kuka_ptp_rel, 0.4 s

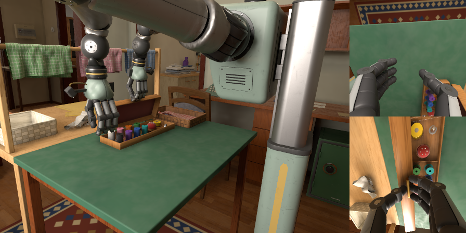R joints 114 9 -114 95 -68 13 0, 556 -10 177, 17 -1 -99, -98 8 -17, 4, tips 0 -10 143, 23 11 146, 0 12 146, -23 11 146. L joints 125 69 -123 130 -82 8 -43, 396 341 158, 1 -1 -100, 98 -18 1, 49, tips 0 34 145, 23 -32 147, 0 -32 147, -23 -32 147. Torso joints 715. Base. Camera -148 809 389, 49 -83 -27, -85 -52 4

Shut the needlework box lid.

R: PTP_REL {A1 1.07, A2 -0.18, A3 0.32, A4 12.17, A5 -0.63, A6 -13.11, A7 11.40}
R: GRIP(5.1)
R: SET_thumb({thumb_x 0.0, thumb_y -2.9, thumb_z 0.6})
R: SET_middle({middle_x 0.0, middle_y 1.7, middle_z 0.2})
R: SET_ring({ring_x 0.0, ring_y 1.6, ring_z 0.2})
L: GRIP(49.2)
